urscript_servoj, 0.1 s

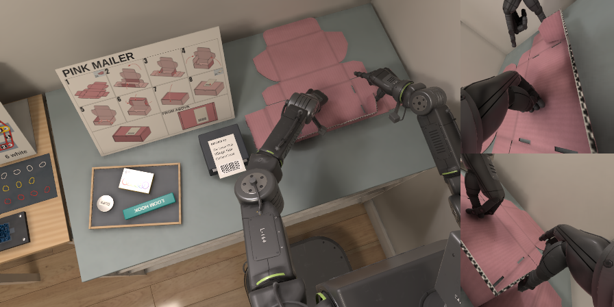R joints 10 26 -1 91 49 -47 -26, 576 -292 860, 32 12 -94, 88 33 34, 61, tips 12 -11 103, 13 89 104, 5 36 62, -8 33 55, -18 32 50. L joints 58 -4 -81 44 68 -37 -16, 568 -132 809, 2 -1 -100, -50 87 -2, 0, tips 10 -53 96, 16 -31 98, 4 -34 99, -10 -37 99, -23 -44 92. Torso joints 772. Base. Camera 202 270 1888, 28 -10 -95, -32 -95 0
servoj([0.1777, 0.4605, -0.0118, 1.5829, 0.8471, -0.8275, -0.4584]) # right
rq_move(61) # right
set_thumb([0.012, -0.011, 0.103]) # right
set_index([0.013, 0.089, 0.104]) # right
set_middle([0.005, 0.036, 0.062]) # right
set_ring([-0.008, 0.033, 0.055]) # right
set_little([-0.018, 0.032, 0.050]) # right
servoj([1.0087, -0.0767, -1.4125, 0.7687, 1.1943, -0.6538, -0.2714]) # left
rq_move(255) # left
set_thumb([0.010, -0.053, 0.096]) # left
set_index([0.016, -0.031, 0.098]) # left
set_middle([0.004, -0.034, 0.099]) # left
set_ring([-0.010, -0.037, 0.099]) # left
set_little([-0.023, -0.044, 0.092]) # left
set_torso([0.772])
set_base([0.000, 0.000, 0.0000])

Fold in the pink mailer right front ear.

servoj([0.1913, 0.4426, -0.0706, 1.6186, 0.8632, -0.8568, -0.4797]) # right
rq_move(63) # right
set_thumb([0.013, -0.010, 0.103]) # right
set_middle([0.005, 0.037, 0.063]) # right
set_ring([-0.008, 0.034, 0.056]) # right
servoj([0.9918, -0.0814, -1.4111, 0.7437, 1.2087, -0.6435, -0.3025]) # left
set_thumb([0.016, -0.067, 0.086]) # left
set_index([0.017, -0.025, 0.095]) # left
set_middle([0.003, -0.034, 0.100]) # left
set_ring([-0.010, -0.042, 0.102]) # left
set_torso([0.771])
set_base([0.000, 0.000, 0.0004])
